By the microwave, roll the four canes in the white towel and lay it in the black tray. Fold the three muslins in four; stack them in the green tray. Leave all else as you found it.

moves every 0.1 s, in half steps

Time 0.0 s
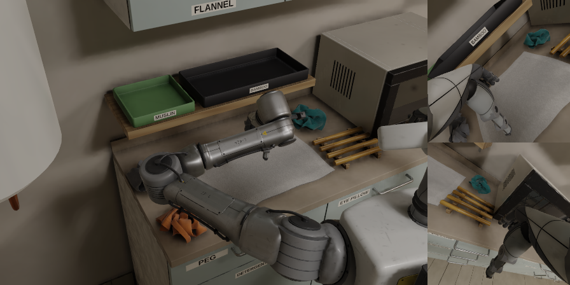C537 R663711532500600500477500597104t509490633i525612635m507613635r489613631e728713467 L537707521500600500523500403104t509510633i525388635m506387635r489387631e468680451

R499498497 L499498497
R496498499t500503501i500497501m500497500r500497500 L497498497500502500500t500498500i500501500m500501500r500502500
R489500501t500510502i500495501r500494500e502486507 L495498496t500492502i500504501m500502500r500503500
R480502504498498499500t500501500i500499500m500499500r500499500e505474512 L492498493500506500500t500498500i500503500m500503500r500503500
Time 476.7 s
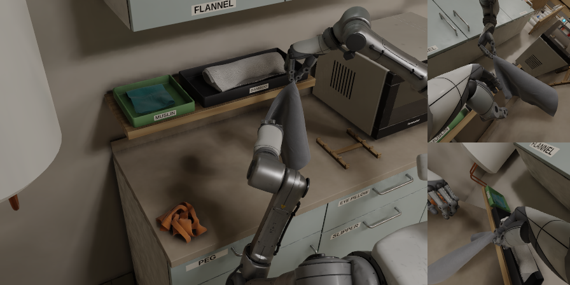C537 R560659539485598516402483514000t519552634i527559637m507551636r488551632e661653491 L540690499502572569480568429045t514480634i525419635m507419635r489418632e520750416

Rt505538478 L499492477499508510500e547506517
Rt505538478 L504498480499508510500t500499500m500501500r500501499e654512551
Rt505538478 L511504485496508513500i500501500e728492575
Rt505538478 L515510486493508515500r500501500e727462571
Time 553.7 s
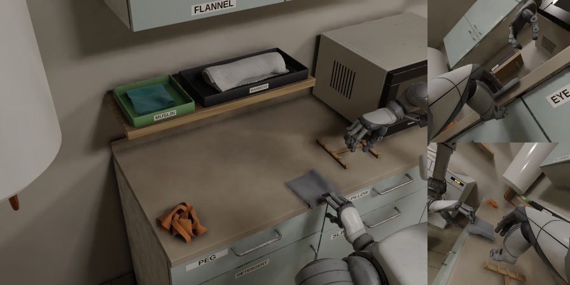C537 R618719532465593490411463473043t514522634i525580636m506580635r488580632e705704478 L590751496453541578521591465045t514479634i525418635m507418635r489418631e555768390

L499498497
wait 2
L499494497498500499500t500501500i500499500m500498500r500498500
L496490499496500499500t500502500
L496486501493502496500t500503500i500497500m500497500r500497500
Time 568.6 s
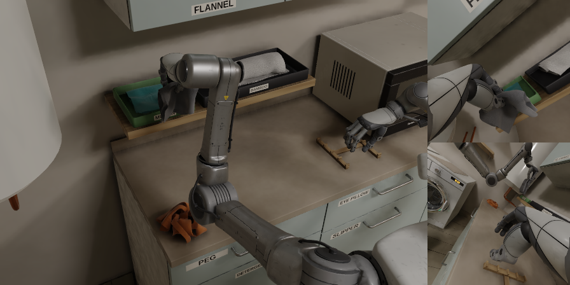C537 R618719532465593490411463473043t514522634i525580636m506580635r488580632e706703478 L474649511480590539540544420000t517460635i525444636m506444636r489447632e499696446

L486514510t502478492
L478522516502500501500t502478492
L474526523504500501500t502478492
L473528525506500502500t502478492
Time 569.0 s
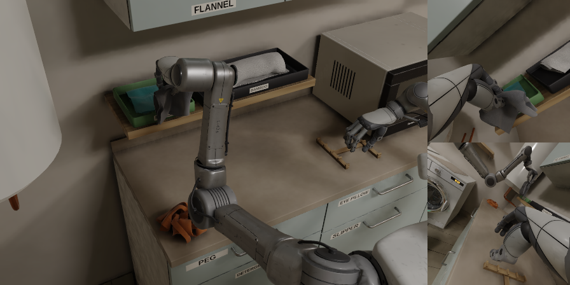C537 R618719532465593490411463473043t514522634i525580636m506580635r488580632e706703478 L469653515480589540540545420000t517460635i525444636m506444636r489447632e499699444

L474522527t502478492
L476518528505500504500t502478492
L480512529t502478492
L479512531506500502500t502478492
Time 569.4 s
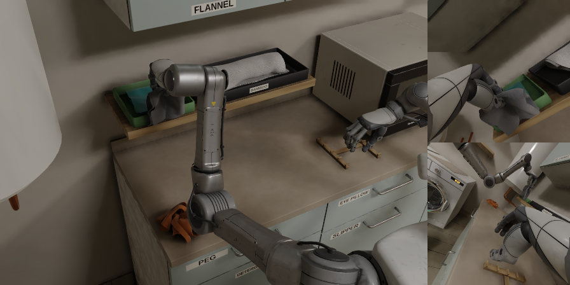C537 R618719532465593490411463473043t514522634i525580636m506580635r488580632e706703478 L464657522478588542539548421000t517460635i525444636m506444636r489447632e498701443

L481510534t502478492
L481510534504500501500t502478492
L481508534t502478492
L480508536t502478492
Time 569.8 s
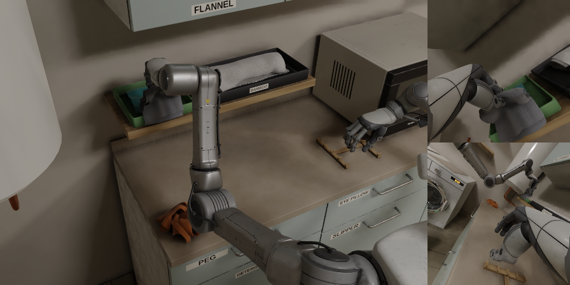C537 R618719532465593490411463473043t514522634i525580636m506580635r488580632e706703478 L460660529478587544539549422000t517460635i525444636m506444636r489447632e498700444

L480508538t502478492
L481508538t502478492
L481506538t502478492
L481506538t502478492
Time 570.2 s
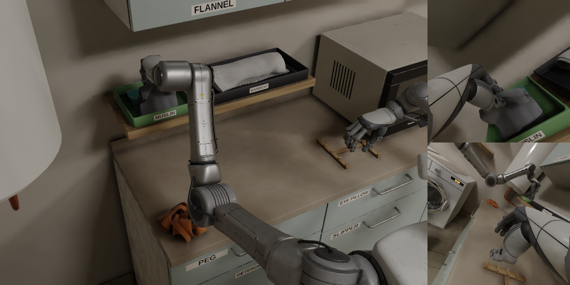C537 R618719532465593490411463473043t514522634i525580636m506580635r488580632e706703478 L455662538478587544539549422000t517460635i525444636m506444636r489447632e499697445

L481508534t502478492
L484508531t502478492
L487510527t502478492
L488512524498500499500t502478492
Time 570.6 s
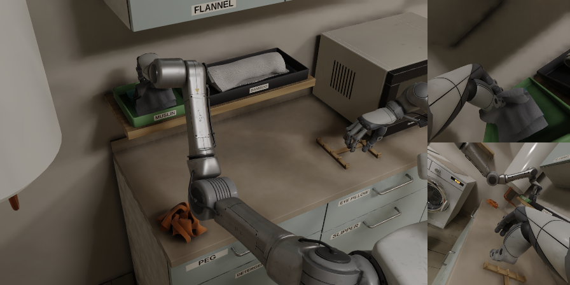C537 R618719532465593490411463473043t514522634i525580636m506580635r488580632e706703478 L452664545478587544539549422000t517460635i525444636m506444636r489447632e499693447

L489514520496500499500t502478492
L490516518494498498500t502478492
L493518517493498496500t502478492
L493516515493500496500t502478492
